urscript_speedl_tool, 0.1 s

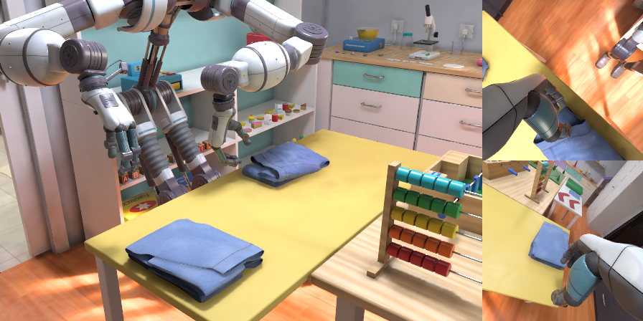R -299 431 1052, -7 100 6, 62 9 -78, 69, tips 21 14 153, 30 102 154, 6 103 155. L -13 543 1379, 60 70 39, 58 -71 39, 43, tips 22 -26 153, 30 -89 155, 6 -90 154. Base. Camera 635, -1 39 92, 100 2 0

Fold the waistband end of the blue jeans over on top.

speedl(in_tool([0.000, 0.000, 0.000, 0.00, 0.00, 0.00]), a=5) # right
rq_move(107) # right
set_thumb([0.000, 0.000, 0.000]) # right
set_index([0.000, 0.000, 0.000]) # right
set_middle([0.000, 0.000, 0.000]) # right
speedl(in_tool([0.005, -0.001, 0.014, 0.00, 0.00, 0.00]), a=5) # left
rq_move(164) # left
set_thumb([0.000, 0.000, 0.000]) # left
set_index([0.000, 0.000, 0.000]) # left
set_middle([0.000, 0.000, 0.000]) # left
set_base([0.000, 0.000, 0.00])
